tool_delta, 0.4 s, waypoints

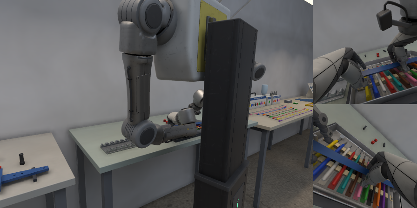R 230 384 1216, 12 99 -8, -51 13 85, 0, tips 19 47 122, 20 55 123, 7 49 67, -11 46 60. L 126 346 1125, 10 81 58, 60 41 -69, 19, tips 15 -26 134, 16 -76 135, 7 -47 80, -11 -43 71. Base. Camera 1261, 0 18 98, 100 -2 0

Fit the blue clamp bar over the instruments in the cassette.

R500500500500500500500t500507497i501493496m500499501r500500500 L501500501501500500496t501496500i500504500m500500499r500500501 B500500500
